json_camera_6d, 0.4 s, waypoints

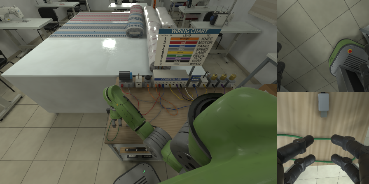R -133 197 705, -2 75 67, 9 66 -74, 26, tips 19 -21 146, 18 21 147, -18 21 147, -18 -21 147. L -566 522 469, 0 65 76, 61 -60 51, 126, tips 18 74 147, 18 -74 147, -18 -74 147, -18 74 147. Base. Head -30 50. Camera 721, 0 -65 -76
{"right": {"position": [-0.133, 0.197, 0.705], "rotation": [0.996, -0.046, 0.080, 0.090, 0.664, -0.742], "gripper": 0.026, "thumb": [0.019, -0.021, 0.146], "index": [0.018, 0.021, 0.147], "middle": [-0.018, 0.021, 0.147], "ring": [-0.018, -0.021, 0.147]}, "left": {"position": [-0.566, 0.522, 0.469], "rotation": [-0.791, -0.466, 0.397, 0.612, -0.602, 0.513], "gripper": 0.126, "thumb": [0.018, 0.074, 0.147], "index": [0.018, -0.074, 0.147], "middle": [-0.018, -0.074, 0.147], "ring": [-0.018, 0.074, 0.147]}, "base": [0.000, 0.000, 0.000], "head": [-0.524, 0.868]}

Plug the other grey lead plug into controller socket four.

{"right": {"position": [-0.135, 0.197, 0.705], "rotation": [0.996, -0.046, 0.077, 0.088, 0.663, -0.743], "gripper": 0.026, "thumb": [0.019, -0.022, 0.147], "index": [0.018, 0.020, 0.147], "middle": [-0.018, 0.021, 0.146], "ring": [-0.018, -0.022, 0.146]}, "left": {"position": [-0.569, 0.523, 0.470], "rotation": [-0.791, -0.465, 0.398, 0.612, -0.602, 0.512], "gripper": 0.126, "thumb": [0.018, 0.074, 0.147], "index": [0.018, -0.074, 0.147], "middle": [-0.018, -0.074, 0.147], "ring": [-0.018, 0.074, 0.147]}, "base": [-0.009, -0.017, 0.000], "head": [-0.523, 0.868]}
